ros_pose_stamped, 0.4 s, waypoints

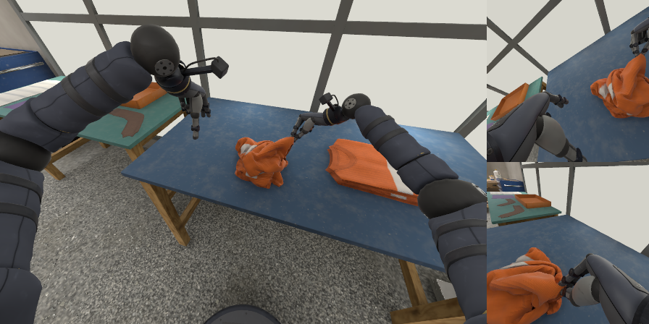R 700 -151 932, -17 47 -86, 94 34 0, 0, tips 14 39 125, 25 48 125, 7 49 126, -10 43 56, -22 42 51. L 559 159 1065, 0 0 -100, -100 0 0, 96, tips 15 12 123, 24 -105 124, 6 -106 125, -10 -40 66, -21 -39 60. Base. Head 4 43. Camera 133 6 1323, 73 5 -69, 7 -100 0
right_pose: {position: {x: 0.7003, y: -0.1506, z: 0.9323}, orientation: {x: -0.552, y: -0.792, z: -0.150, w: 0.213}}
right_gripper: {position: 0.0000}
right_thumb: {thumb_x: 0.0145, thumb_y: 0.0385, thumb_z: 0.1250}
right_index: {index_x: 0.0248, index_y: 0.0476, index_z: 0.1249}
right_middle: {middle_x: 0.0065, middle_y: 0.0489, middle_z: 0.1263}
right_ring: {ring_x: -0.0100, ring_y: 0.0428, ring_z: 0.0562}
right_little: {little_x: -0.0216, little_y: 0.0416, little_z: 0.0509}
left_pose: {position: {x: 0.5589, y: 0.1593, z: 1.0648}, orientation: {x: 0.707, y: -0.707, z: -0.001, w: 0.001}}
left_gripper: {position: 0.0960}
left_thumb: {thumb_x: 0.0152, thumb_y: 0.0123, thumb_z: 0.1230}
left_index: {index_x: 0.0239, index_y: -0.1054, index_z: 0.1243}
left_middle: {middle_x: 0.0061, middle_y: -0.1062, middle_z: 0.1253}
left_ring: {ring_x: -0.0097, ring_y: -0.0402, ring_z: 0.0661}
left_little: {little_x: -0.0214, little_y: -0.0390, little_z: 0.0598}
base: {forward: 0.0000, left: 0.0000, turn_left: 0.000}
head: {pan: 0.073, tilt: 0.756}

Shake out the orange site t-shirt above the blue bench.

right_pose: {position: {x: 0.7059, y: -0.1548, z: 0.9466}, orientation: {x: -0.567, y: -0.785, z: -0.147, w: 0.201}}
right_thumb: {thumb_x: 0.0197, thumb_y: 0.0740, thumb_z: 0.1064}
right_index: {index_x: 0.0177, index_y: 0.0317, index_z: 0.1169}
right_middle: {middle_x: 0.0037, middle_y: 0.0308, middle_z: 0.1151}
right_ring: {ring_x: -0.0103, ring_y: 0.0423, ring_z: 0.0564}
right_little: {little_x: -0.0210, little_y: 0.0408, little_z: 0.0517}
left_pose: {position: {x: 0.5619, y: 0.1227, z: 1.0528}, orientation: {x: 0.689, y: -0.724, z: 0.000, w: 0.001}}
left_gripper: {position: 0.0737}
left_thumb: {thumb_x: 0.0152, thumb_y: -0.0049, thumb_z: 0.1244}
left_index: {index_x: 0.0238, index_y: -0.0889, index_z: 0.1250}
left_middle: {middle_x: 0.0061, middle_y: -0.0920, middle_z: 0.1253}
left_ring: {ring_x: -0.0095, ring_y: -0.0403, ring_z: 0.0667}
left_little: {little_x: -0.0212, little_y: -0.0390, little_z: 0.0596}
